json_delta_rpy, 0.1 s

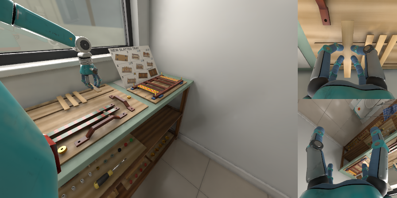R 444 -61 394, 0 0 -100, 0 100 0, 126, tips 0 -73 123, 72 0 123, 0 72 123, -72 0 123. L 325 663 87, -1 1 -100, -70 -71 0, 28, tips 0 20 122, 21 0 123, 0 -21 123, -22 0 123. Base. Head 42 32. Camera 142 60 331, 63 57 -53, 67 -74 0

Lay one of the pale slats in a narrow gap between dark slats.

{"left": {"position": {"x": 18.4, "y": -23.8, "z": 0.9}, "grip": 0.10}}
